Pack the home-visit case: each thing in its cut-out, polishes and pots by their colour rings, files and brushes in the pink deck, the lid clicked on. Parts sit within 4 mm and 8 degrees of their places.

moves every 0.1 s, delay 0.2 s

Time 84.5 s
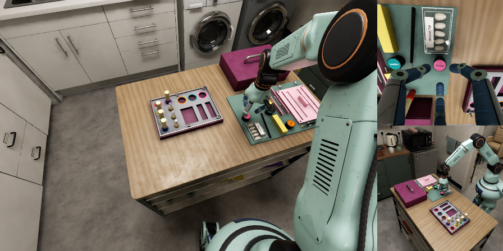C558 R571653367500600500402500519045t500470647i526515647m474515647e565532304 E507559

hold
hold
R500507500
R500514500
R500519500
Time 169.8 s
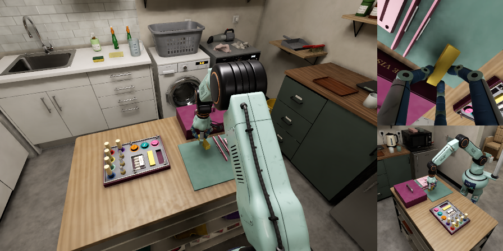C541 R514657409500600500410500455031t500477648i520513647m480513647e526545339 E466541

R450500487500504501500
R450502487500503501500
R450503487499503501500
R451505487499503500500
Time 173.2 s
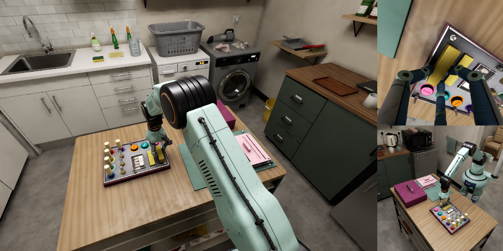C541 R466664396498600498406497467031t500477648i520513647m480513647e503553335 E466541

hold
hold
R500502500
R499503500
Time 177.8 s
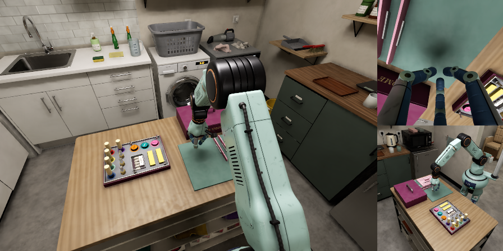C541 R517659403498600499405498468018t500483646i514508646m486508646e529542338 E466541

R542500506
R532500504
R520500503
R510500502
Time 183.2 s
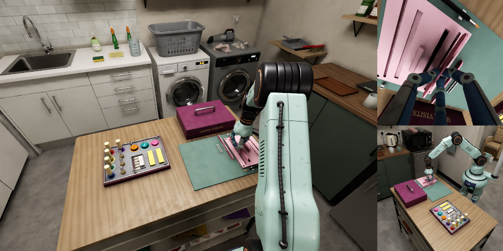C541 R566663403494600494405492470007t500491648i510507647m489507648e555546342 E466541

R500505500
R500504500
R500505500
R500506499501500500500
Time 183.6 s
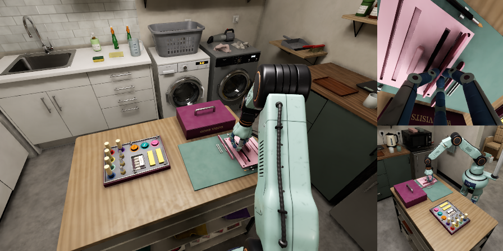C541 R566666403494600493405492470007t500491648i510507647m489507648e555548343 E466541

R500507499504500501500
R501506498506500502500
R501503498505500502500
Rt500506497i501499499m499499499
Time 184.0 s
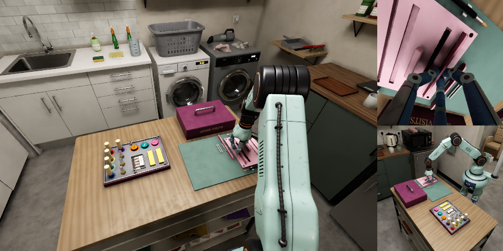C541 R566669403493600497405492469007t500491648i510507647m489507648e556547342 E466541

Ri501498499m498499499
Ri502496499m496499499
Rt500504499i501497500m498498500
Rt500501499i500499500m500499500
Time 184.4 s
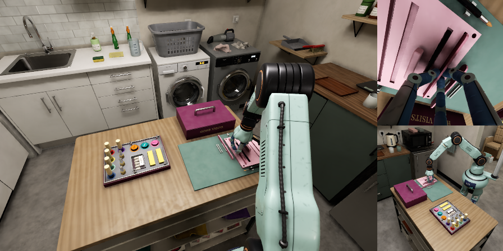C541 R566669403491600501405492469008t500492647i510508646m489508647e556547342 E466541

Rt500499500i501500500m500500501
Rt500496500i503501500m498501500
Rt500494500i505502500m496502500
Rt500490500i507502500m495502499
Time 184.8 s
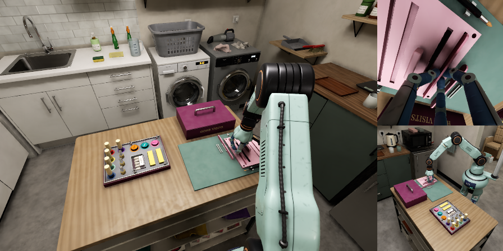C541 R566669403491600501405492469009t500491647i510509647m488509648e556547342 E466541

Rt500490500m497500499
Rt500492500i501499500m500498499
Rt500494500i498498500
R499500500
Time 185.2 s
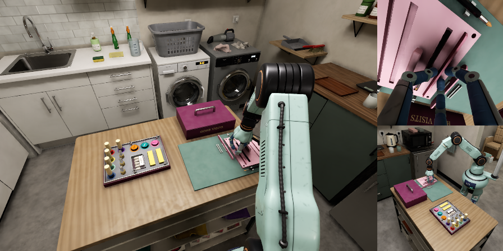C541 R566669403491600500405492469021t500483646i516511646m484510647e556547342 E466541

R498500500t500498501
Rt500500501
Rt500501501
R500497500t500502501
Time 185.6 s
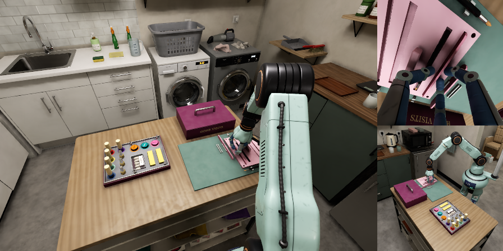C541 R565669403491600500405492469021t500479646i514509646m485509646e556547342 E466541

R500493500t500502501
R500488500t500503500
R500486500
R500490500
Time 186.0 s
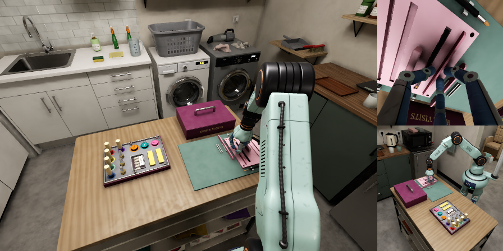C541 R565667402491600500405492469019t500481647i514509646m485509646e556546341 E466541

hold
hold
hold
R501492500500500499500t500493499i506503500m494503500
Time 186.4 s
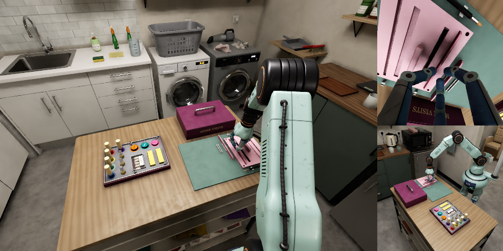C541 R565663402491600500405492469018t500483647i514509646m485509646e555543340 E466541

R503483501500500498500
R510475503500500497500t500495500
R519473506499500495500
R524480508499500495500
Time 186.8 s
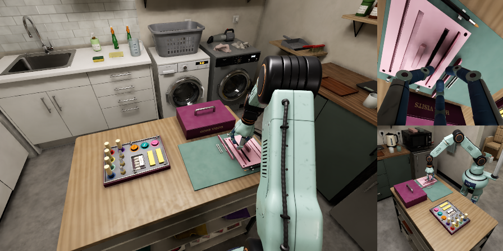C541 R567657403494600500405494469030t500477646i519511646m480511646e555540337 E466541

R524491508500500496500i501500500
R517497506
R510499503
hold
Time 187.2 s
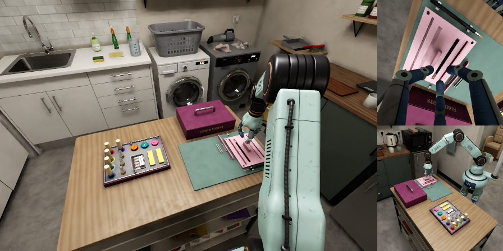C541 R577651406499600500405499469031t500477647i520512646m479512646e558541337 E466541

hold
hold
hold
hold
R500506500
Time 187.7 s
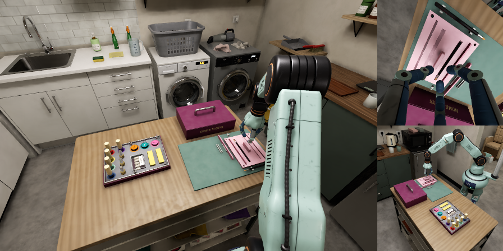C541 R578651406500600500405500469031t500477647i520512646m479512646e558541337 E466541

R500513500
R500522500
R499528500500500499500
R499527500
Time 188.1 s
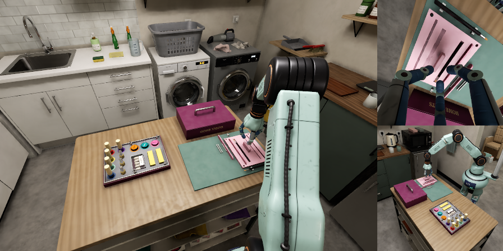C541 R578655407500600500405500469031t500477647i520512646m479512646e559542338 E466541

R500524499
R501518499
R501511500
R500505500
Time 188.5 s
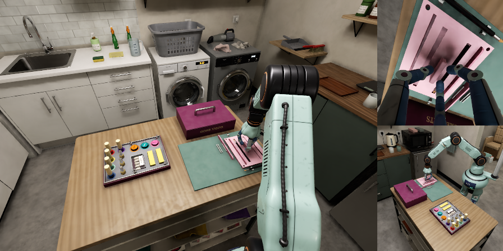C541 R578667406500600500405500469031t500477647i521512646m479512646e559549343 E466541

hold
hold
R500500500
Rt500510500i493496500m507496500
Rt500510501
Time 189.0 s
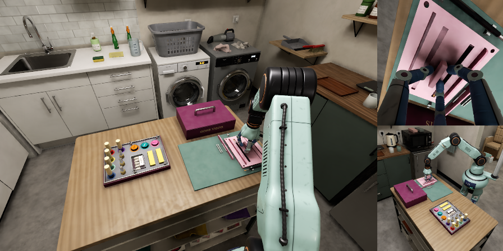C541 R578669406500600500405500469031t500477647i521512646m479512646e559549343 E466541

Rt500511500
Rt500512499
Rt500514497i497498500m504498500
Rt500516495i496496499m505496499
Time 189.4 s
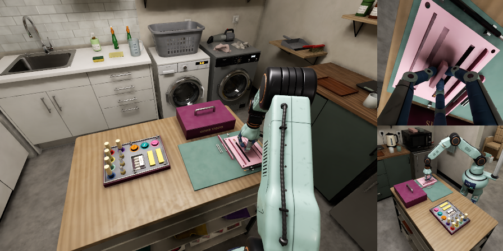C541 R578668406500600500405501469018t500485649i515509647m485509647e559549343 E466541

Rt500519491i495493498m507493498
Rt500519488i494490496m507490496
Rt500516490i493487495m508487494
Rt500514490i493484493m506484493
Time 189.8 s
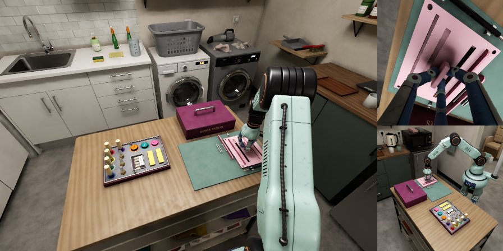C541 R578668406501600500405501469016t500489649i514511648m486512648e559549343 E466541

hold
hold
hold
R500491500
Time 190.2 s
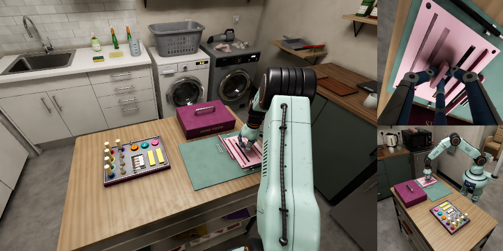C541 R578669406500600500405500469015t500486648i514508647m487508647e559549343 E466541

R498482500
R488473499
R476467499
R463470498
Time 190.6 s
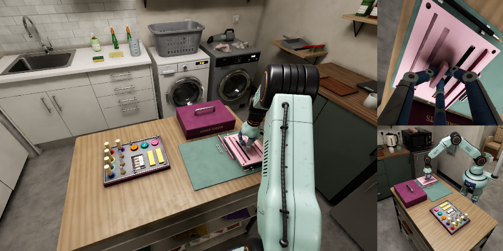C541 R575662406500600500405500469015t500486648i514508647m487508647e557545341 E466541

R455477497
R450483496499499501500
R449486496
R448489496
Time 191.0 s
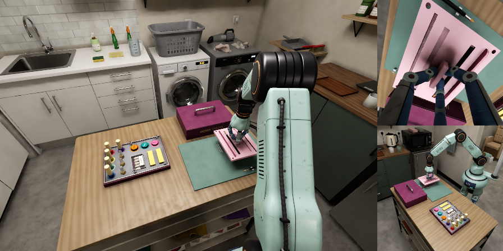C541 R557651405500600500405500468015t500486648i514508647m487508647e548537335 E466541

R447490496
R448492496
R448493496500499500500
R448495496
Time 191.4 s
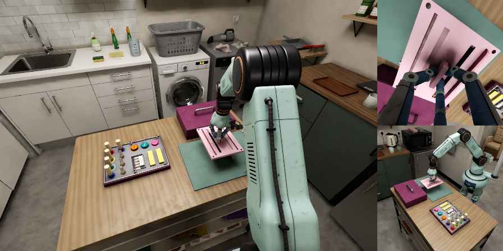C541 R534647403500600500405500468015t500486648i514508647m487508647e537534332 E466541

R447496496
R447497496
R447498496499499501500
R448499496
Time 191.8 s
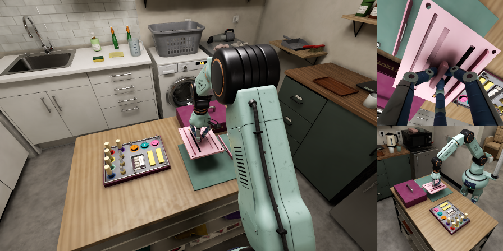C541 R513645401501600500405501467015t500486648i514508647m487508647e529534331 E466541

R447500496
R447501496
R446501496
R448503496500499501500
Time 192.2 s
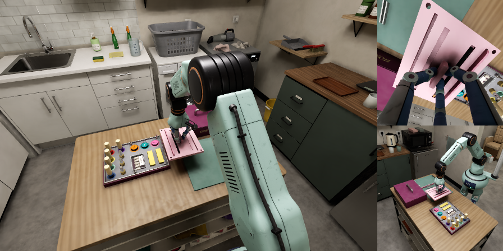C541 R487645399501600499406500467015t500486648i514508647m487508647e516539330 E466541

R448504496
R448507495
R451509496
R461512497
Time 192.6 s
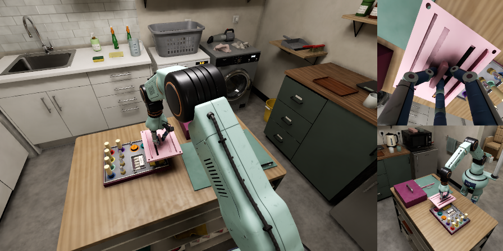C541 R464647396501600499406500466015t500485648i514508647m487508647e504547331 E466541

R473514497
R486512499
R496508500
hold
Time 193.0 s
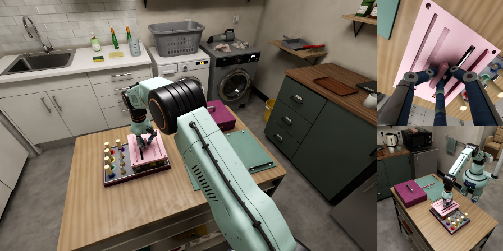C541 R451653395501600499406500466015t500485648i514508647m487508647e497555332 E466541

hold
hold
hold
hold
